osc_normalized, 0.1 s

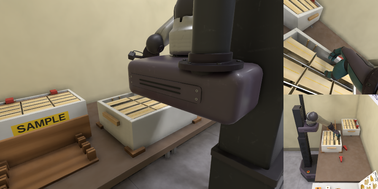R 408 -70 922, -6 2 -100, 100 -2 -6, 45, tips 15 17 125, 24 77 126, 7 76 126, -10 43 56, -22 41 52. Base. Camera -186 383 1145, 75 -59 -31, -63 -78 -5

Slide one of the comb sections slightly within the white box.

[0.002, -0.108, 0.001, -0.007, -0.030, 0.007, 0.07, 0.000, 0.000, 0.000, 0.000, -0.003, -0.006, 0.000, 0.000, 0.000, 0.000, -0.001, 0.010, -0.003, 0.002, 0.009, 0.000, 0.000, 0.000]
